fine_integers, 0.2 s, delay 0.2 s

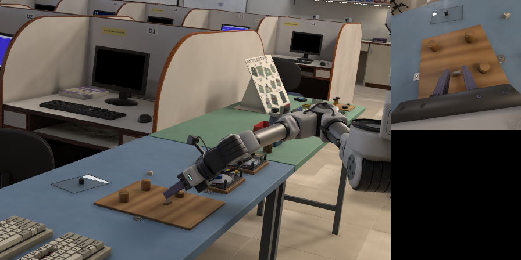R 749 -36 45, 73 -9 -68, -12 -99 0, 30. Camera 241 1366 578, 30 -93 -23, -94 -33 8
74935,-3599,4481,28291,-1662,12425,2979

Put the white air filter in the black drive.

75278,-3527,3447,28298,-1649,12440,2979
